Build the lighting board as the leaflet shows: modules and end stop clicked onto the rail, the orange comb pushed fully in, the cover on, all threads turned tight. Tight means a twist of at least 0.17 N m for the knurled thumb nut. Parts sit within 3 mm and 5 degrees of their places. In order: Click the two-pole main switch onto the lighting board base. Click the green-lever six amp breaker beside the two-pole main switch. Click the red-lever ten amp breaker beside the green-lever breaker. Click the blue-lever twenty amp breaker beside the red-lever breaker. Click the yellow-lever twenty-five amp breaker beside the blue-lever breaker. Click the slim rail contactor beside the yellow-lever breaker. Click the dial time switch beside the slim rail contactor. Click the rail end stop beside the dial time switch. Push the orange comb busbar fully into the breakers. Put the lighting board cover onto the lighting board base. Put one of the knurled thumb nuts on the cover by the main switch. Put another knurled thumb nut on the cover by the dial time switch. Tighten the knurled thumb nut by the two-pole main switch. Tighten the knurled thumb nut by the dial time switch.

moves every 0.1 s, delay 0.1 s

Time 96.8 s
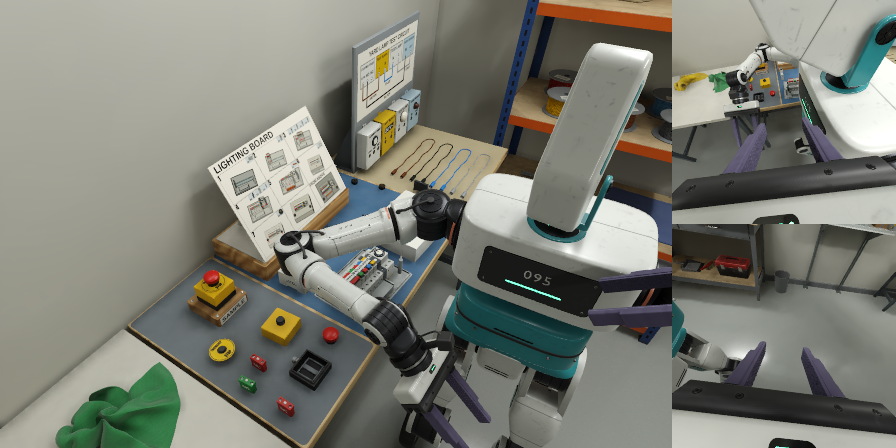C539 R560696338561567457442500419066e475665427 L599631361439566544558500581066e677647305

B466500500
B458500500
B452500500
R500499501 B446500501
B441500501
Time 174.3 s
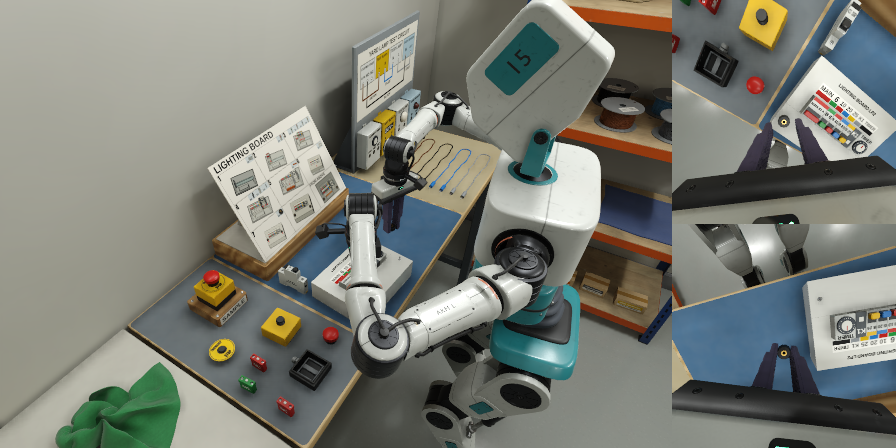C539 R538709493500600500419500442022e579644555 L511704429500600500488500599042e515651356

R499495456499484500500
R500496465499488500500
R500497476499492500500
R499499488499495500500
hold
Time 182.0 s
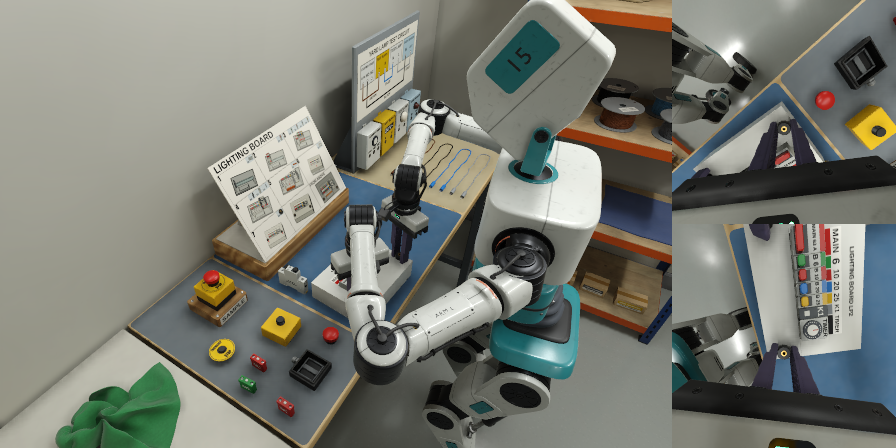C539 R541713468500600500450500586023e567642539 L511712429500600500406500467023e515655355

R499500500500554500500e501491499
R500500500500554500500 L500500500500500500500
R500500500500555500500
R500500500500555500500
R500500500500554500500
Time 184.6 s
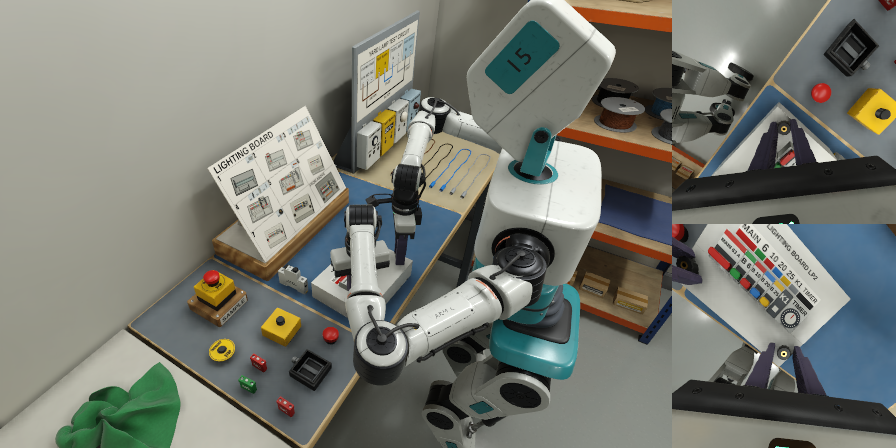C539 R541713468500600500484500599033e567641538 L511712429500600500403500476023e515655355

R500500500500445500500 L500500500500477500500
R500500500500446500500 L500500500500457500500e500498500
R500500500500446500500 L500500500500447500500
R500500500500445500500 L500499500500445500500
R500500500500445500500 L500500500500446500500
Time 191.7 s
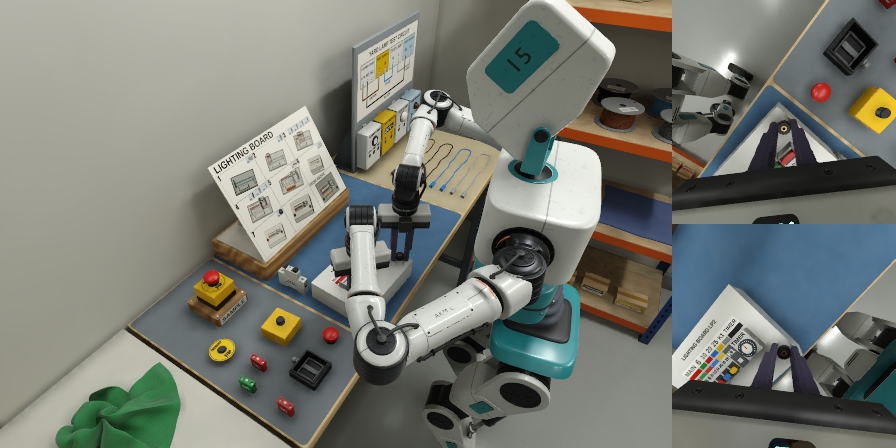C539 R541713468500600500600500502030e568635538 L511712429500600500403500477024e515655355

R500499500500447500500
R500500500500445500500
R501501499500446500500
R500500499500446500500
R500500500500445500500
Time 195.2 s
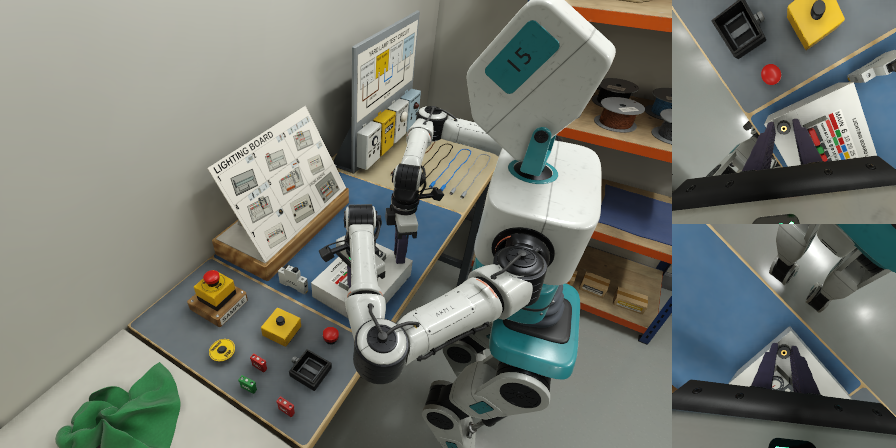C539 R541712468500600500494500400024e567647539 L511712429500600500435500576033e515654355

R500500500500554500500 L500500500500449500484
R500500499500554500500 L500500500500468500500
R500500499500555500500 L500500500500493500500
R500500499500555500500e500493499 L500500500500522500500e500496500
R500500499500555500500 L500500499500543500500
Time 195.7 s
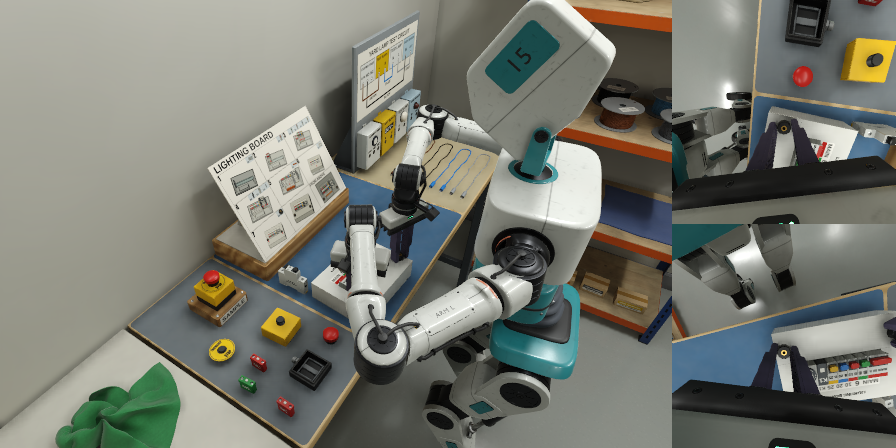C539 R541712468500600500411500454024e567646539 L511712430500600500406500533023e515654355

R500500499500554500500 L500500499500553500500
R500500499500554500500 L500500500500555500500
R500500499500555500500 L500500500500554500500
R500500499500555500500 L500500500500554500500
R499500499500555500500 L499500500500555500500
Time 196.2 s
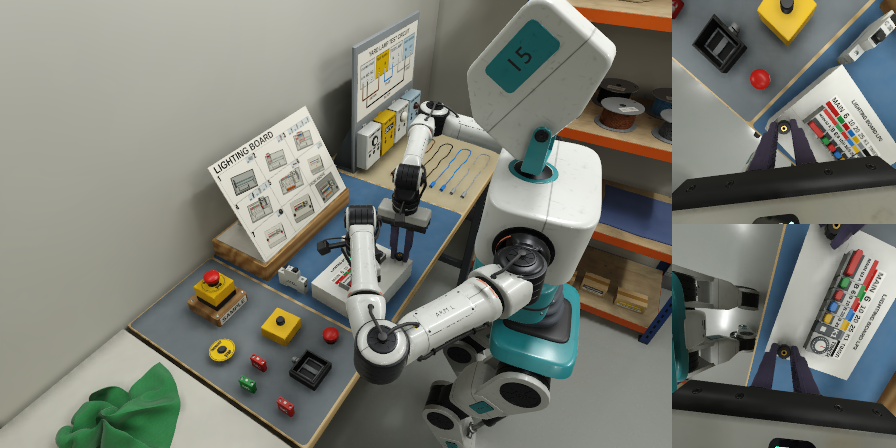C539 R541712468500600500415500552024e567643539 L511712429500600500475500597023e515654355

R499500499500554500500 L499500500500555500500e500499499
R499500500500554500500 L500500500500555500500
R499499500500555500500 L500500500500555500500
R499499500500555500500 L500500501501555500500
R499499500500555500500 L500500501501554500500e500497500
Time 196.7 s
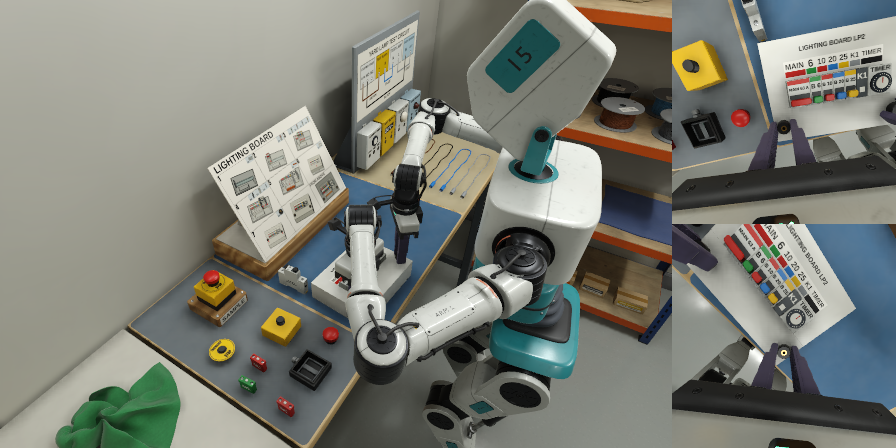C539 R541712468500600500500500600024e567641538 L511712429500600500571500570023e515654355

R499499500500555500500e501491499 L500500501500554500500
R499499500500555500500 L500500501500555500500
R499499500500554500500 L500500501501555500500
R500499500500554500500 L501500501501555499500
R500499500500555500500 L501500501500555499500
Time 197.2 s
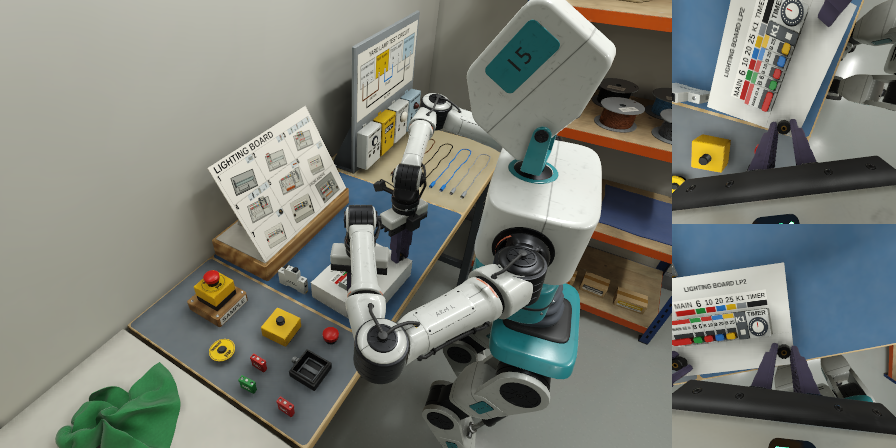C539 R541713468500600500591500542024e568637538 L511712429500600500594500466023e515654355

R500499500500551500500 L501499501500554500500
R500499500500532500500 L501499500500554500500
L501499500500555500500
L501499500500555500500
R500499500500500500500 L501499500500555500500
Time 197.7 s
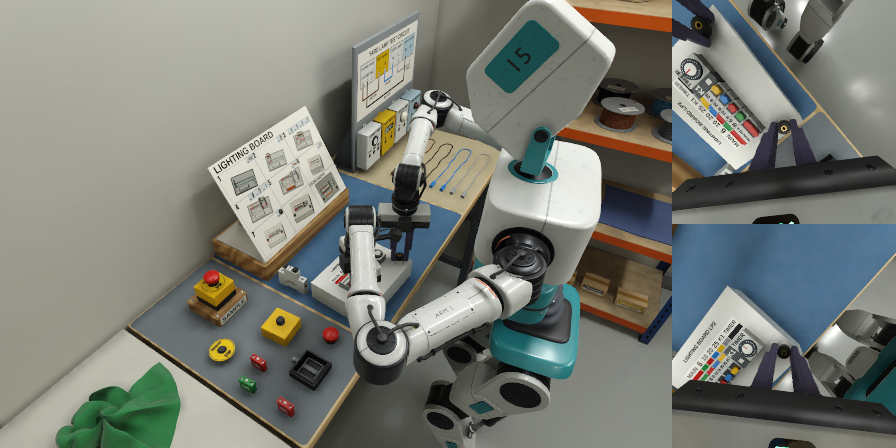C539 R541713468500600500600500494024e568635538 L510712429500600500519500402023e515655355

L501499500500555500500
L501499500500555500500e500498500
L501499500500554500500
L501499500500554500500
L501499499500555500500
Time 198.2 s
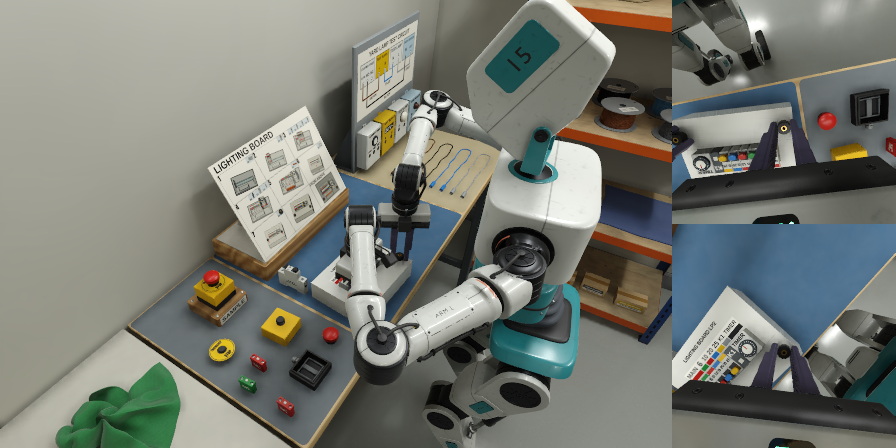C539 R541713468500600500600500494024e568635538 L511712430500600500426500433023e515655355

L501499499500551500500
L501499499500532500500
hold
hold
hold
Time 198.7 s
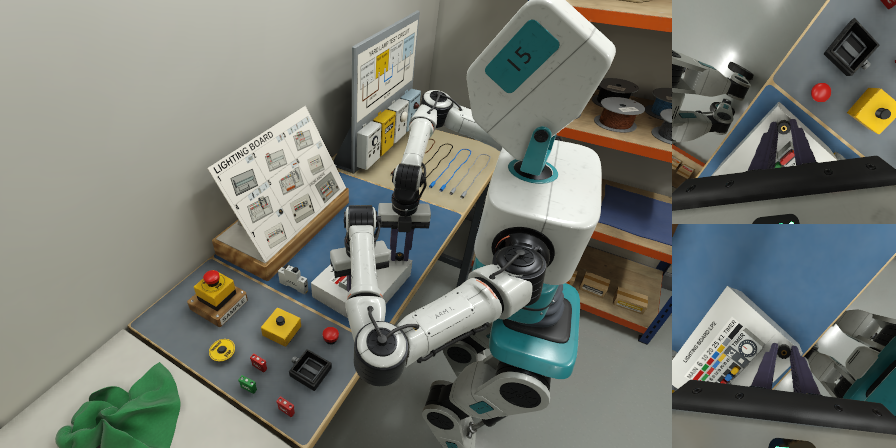C539 R541713468500600500600500494024e568635538 L511712430500600500403500476023e515655355

R500499500500500500510
R500499500500496500509
R500499500500477500500 L501499499499500500500
R501500500500457500500
R501501500500447500500
R501500500501445500500
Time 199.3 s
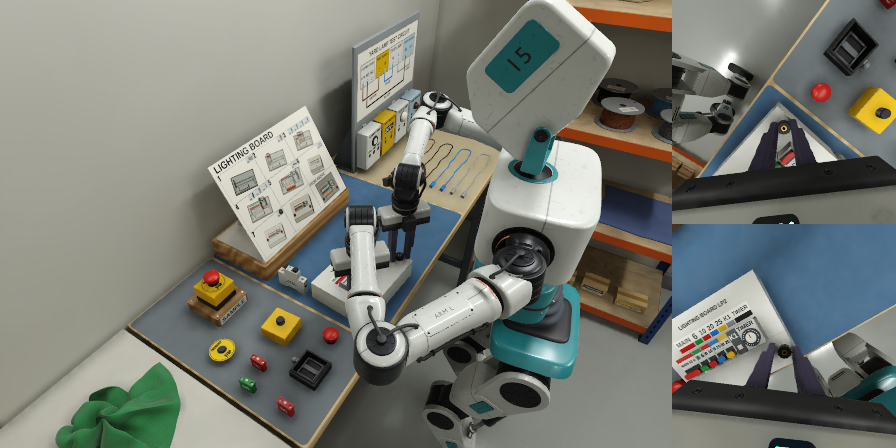C539 R541712468500600500588500547033e568637538 L511712429500600500403500477023e515655355

R500500500501445500500
R500500500500446500500
R500500500500446500500 L500499500
R501500500500445500500 L500499500500499500510
R501500500500445500500
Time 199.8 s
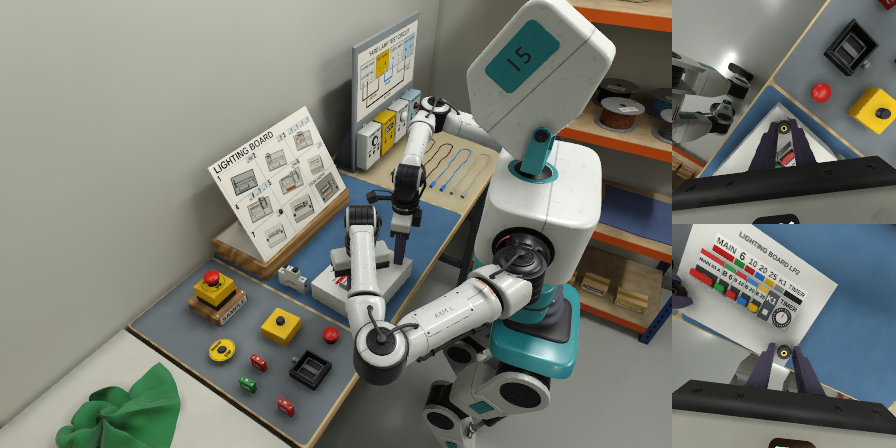C539 R541712468500600500505500600033e567640538 L511712429500600500403500476023e515655355

R500500500500446500500 L500499500500496500500
R500500500500446500500 L500499500500477500500e500496499
R500500500500445500500 L500499500500456500500
R500500500500445500500 L500500500500447500500
R500500500500445500500 L500500500500446500500
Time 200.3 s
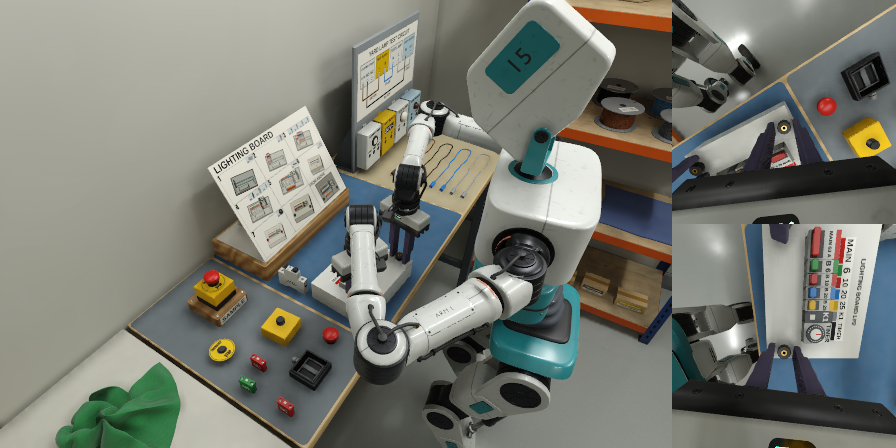C539 R541712468500600500423500564033e567643538 L511712429500600500423500437033e515654355

R500500500500446500500 L500501500500446500500
R500500500500446500500 L500501500500445499500
R500500500500445500500 L500500500500445499500e500496500
R500500500500445500500 L500500500500445500500
R500500500500445500500 L500500500500446500500
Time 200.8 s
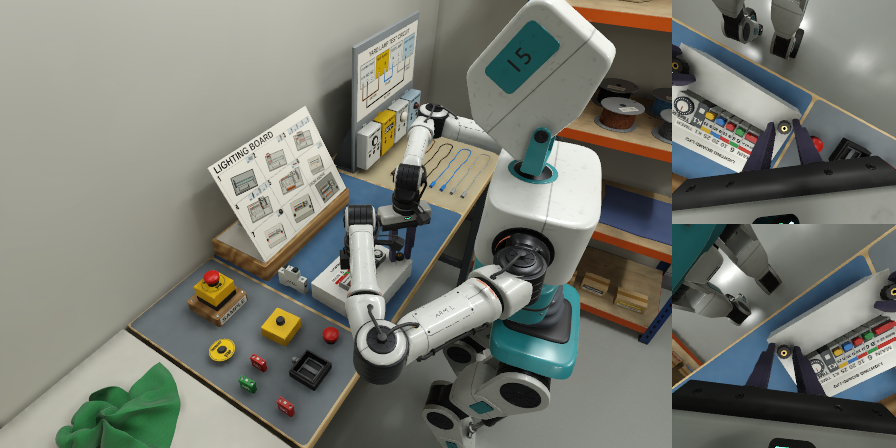C539 R541712468500600500406500467033e567645539 L511712429500600500515500401033e515654355

R500500500501446500500 L500500499500446500500
R500500500501446500500 L500500499500445500500
R500500499500445499500 L500500500500445500500
R500500500500445499500 L500500500500446500500
R500500500500446500500 L500500500500446500500e500498501
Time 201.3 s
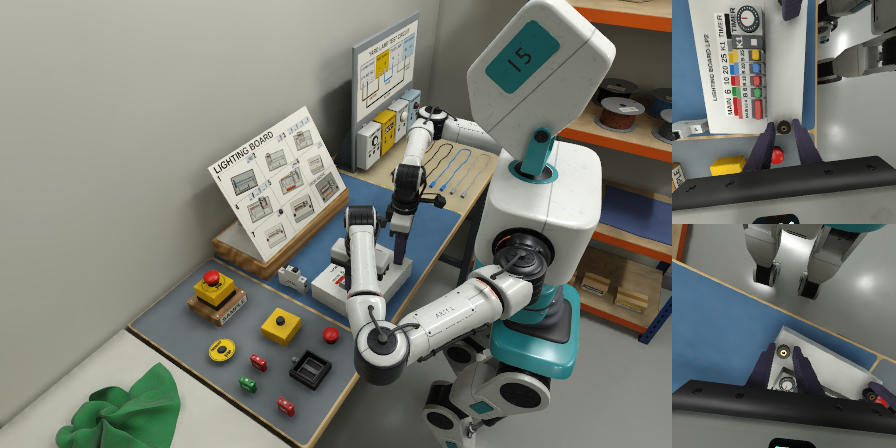C539 R541712468500600500480500402033e567647539 L511712429500600500592500461033e515655355

R500500500500446500500 L500500500500445500500
R500500500500445500500 L500500500500445500500
R500500500500445500500 L500500500500445500500
R500500500500449500484 L500500500500445500500e500497500
R500500500500469500500 L500500500500446500500
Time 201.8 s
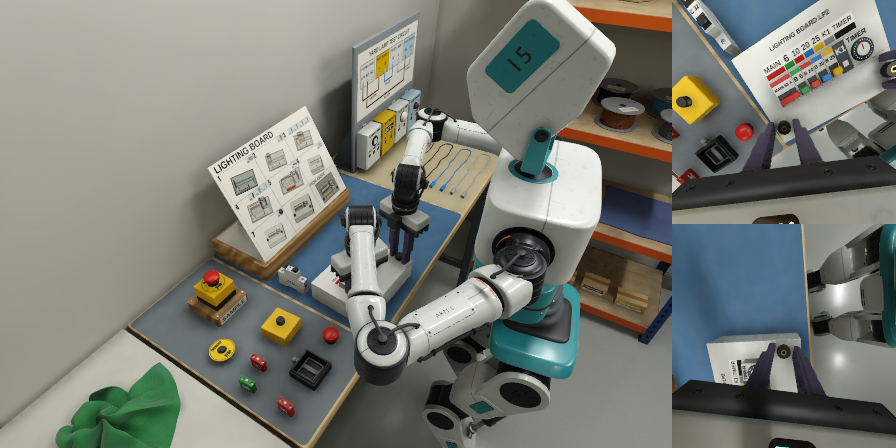C539 R541712468501600500579500438033e567648539 L511712429500600500574500568033e515654355

R500500500500493501500 L500499500500446500500
R500500500500521501500 L500500500500445500500
R500500500500544500500 L500500500500445500500
R500500500500553500500 L500500500500446500500
R500500500500554500500e500494500 L500500500500446500500e499496502
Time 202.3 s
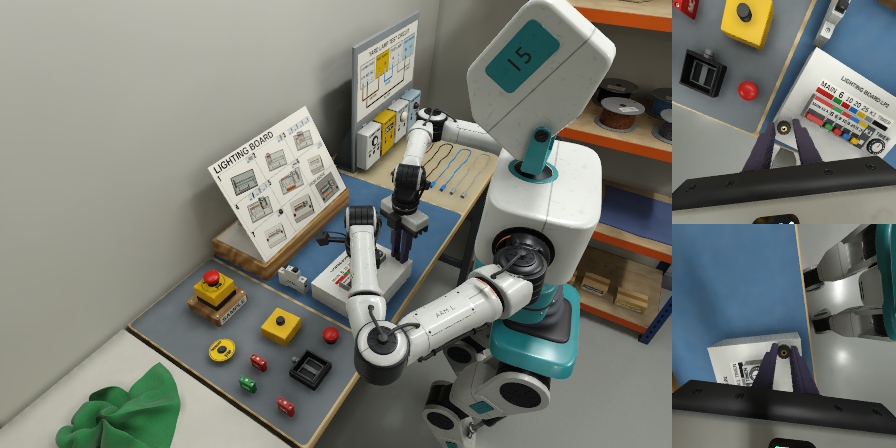C539 R541712468500600500545500411022e567648539 L511712429500600500480499598033e516654355

R500500500500555500500 L500500500499445499500
R500500500500555500500 L500499500500445500500
R500500500500555500500 L500500500500446500500
R500500500500555500500 L500500500500449500484
R500500500500554500500 L500500500500468500500
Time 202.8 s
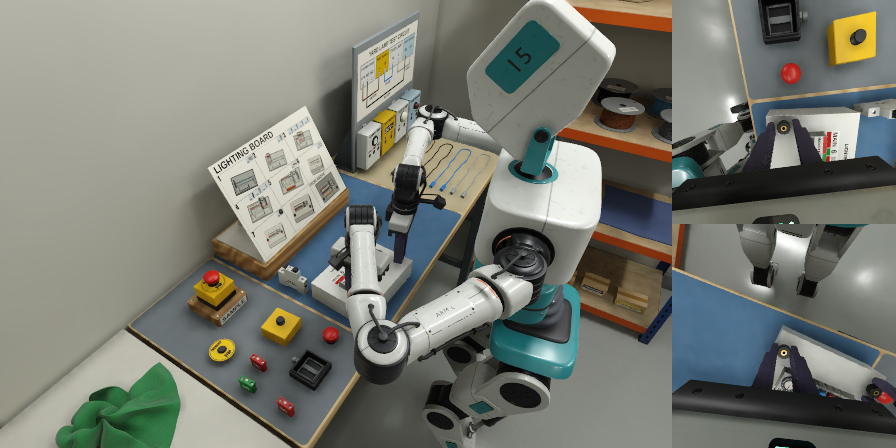C539 R541712468500600500446500416022e567646539 L511712429500600500406500535033e515654355

R500500500500554500500 L501500500500493500500
R500500500500555500500 L500500500500522500500
R500500500500555500500 L500500500500544500500
R500500500500555500500 L500500500500553500500e500497499
R500500500500555500500 L500500500500554500500
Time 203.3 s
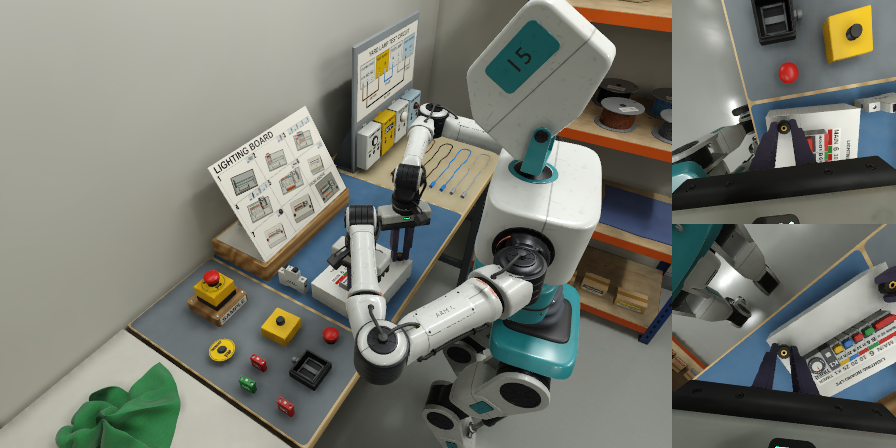C539 R541712468500600500400500503022e567644539 L511712429500600500431500573022e515654355

R500500500500554500500 L499500500500554500500
R500499500500554500500 L499500500500555500500
R500499500500555500500e500492498 L499500500500555500500
R500499500500555500500 L500500500500554500500
R500499500500554500500 L500500500500554500500
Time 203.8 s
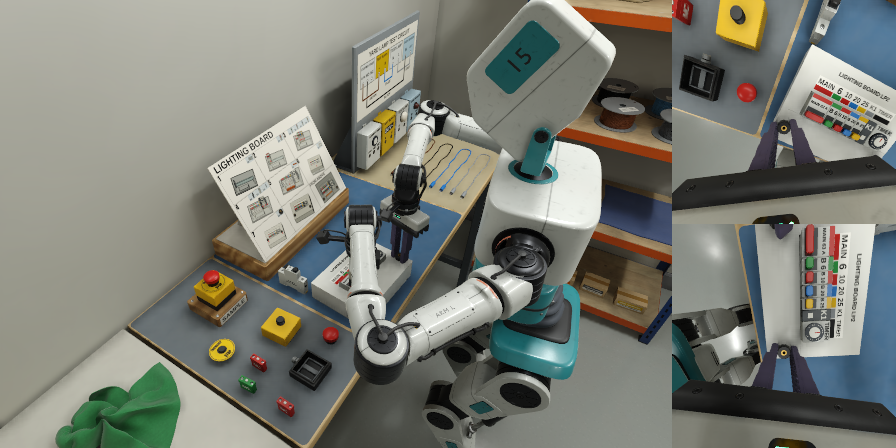C539 R541712468500600500442500582022e567642539 L511712429500600500516500599022e515654355

R500499500500554500500 L500500501500555500500
R500499500500555500500 L500500501500555500500e500499499
R500499500500555500500 L500500501500555500500
R500499500500555500500 L500500501500555500500
R500499500500555500500 L500500501501555500500
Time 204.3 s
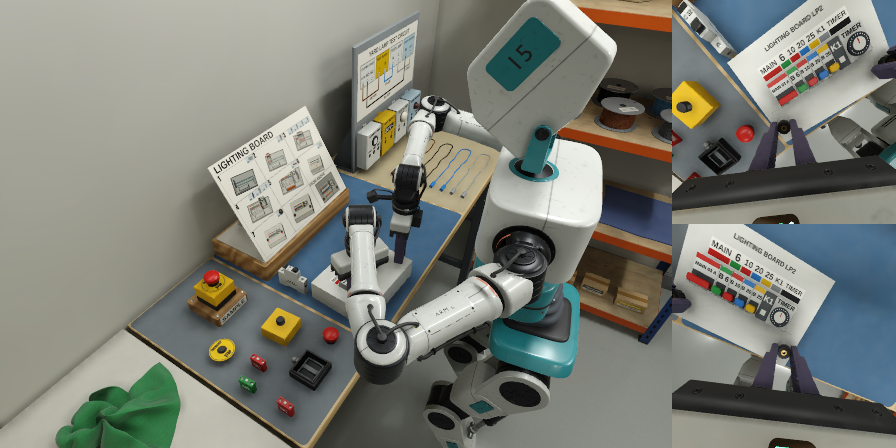C539 R541713468500600500550500587022e567639538 L511712429500600500596500527022e515654355

R500499500500554500500 L500500501501555500500
R500499500500554500500 L500500501500554500500
R500499500500555500500 L500500501500554500500e499497501
R500499500500551500500e502492499 L500500501501555500500
R500499500500532500500 L501500501501555500500
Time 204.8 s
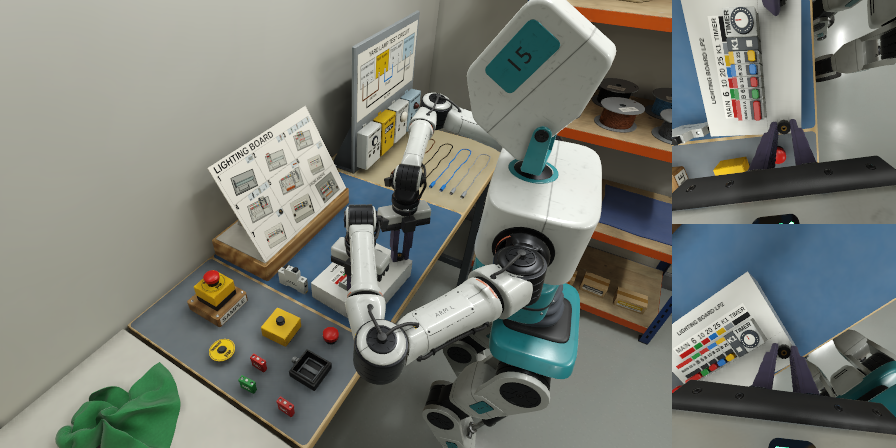C539 R541713468500600500600500505022e568636538 L511712429500600500573500431022e515654355

L501500501500555500500
R500499500500502500500 L501500501500555500500
L501500500500554499500
L501500500500554499500
L501500500500555500500
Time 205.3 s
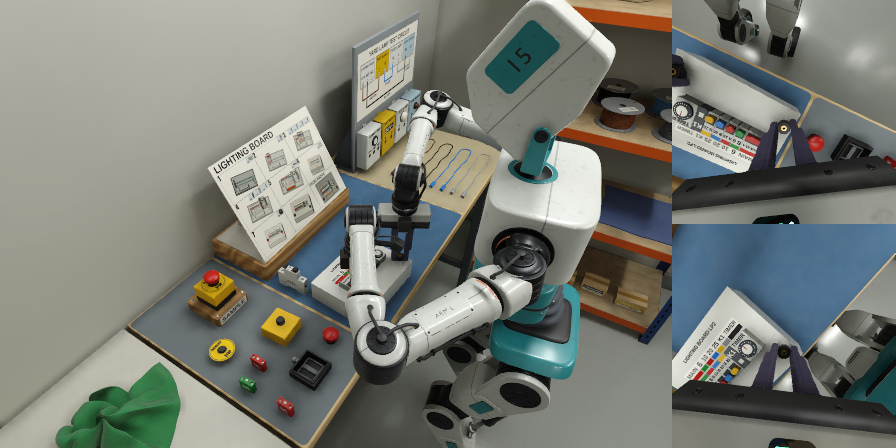C539 R541713468500600500600500494022e568635538 L511712429500600500479500402022e515655355

L501500500500555500500e500498500
L501500500500555500500
L501500500500555500500
L501500500500551499500
L500500500500531499500
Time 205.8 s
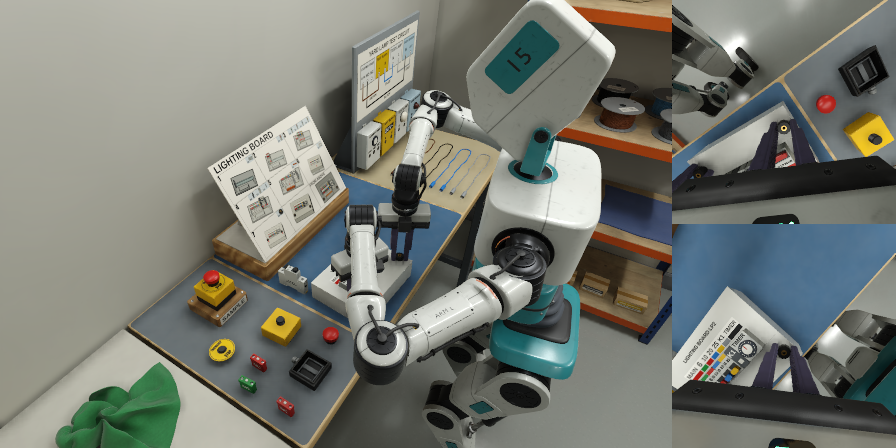C539 R541713468500600500600500494022e568635538 L511712429499600500409499458022e515655355

L500500500500511500500
hold
hold
L500500500500499500511
L500500500500496500500
L500500500500477500500
